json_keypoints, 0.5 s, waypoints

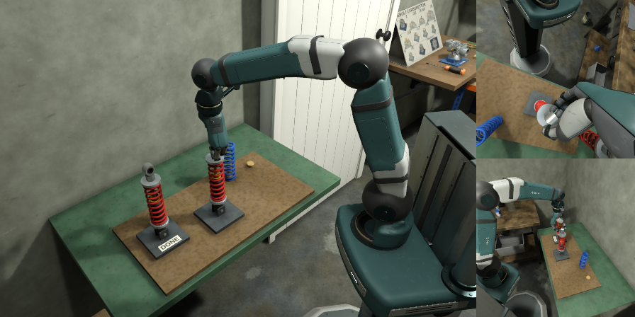R 451 -269 302, 14 -59 -80, -17 78 -60, 27, tips 15 25 125, 21 68 126, 4 67 126. Base. Camera 477 624 928, -8 -79 -60, -99 12 -2
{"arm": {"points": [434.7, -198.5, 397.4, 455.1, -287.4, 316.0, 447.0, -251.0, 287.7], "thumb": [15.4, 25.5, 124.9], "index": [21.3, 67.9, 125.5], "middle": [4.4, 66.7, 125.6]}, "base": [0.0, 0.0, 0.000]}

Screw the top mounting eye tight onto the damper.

{"arm": {"points": [439.8, -196.7, 397.0, 452.9, -279.8, 310.3, 449.4, -256.8, 292.6], "thumb": [16.3, 39.4, 121.3], "index": [20.8, 60.2, 123.5], "middle": [4.3, 62.6, 124.1]}}
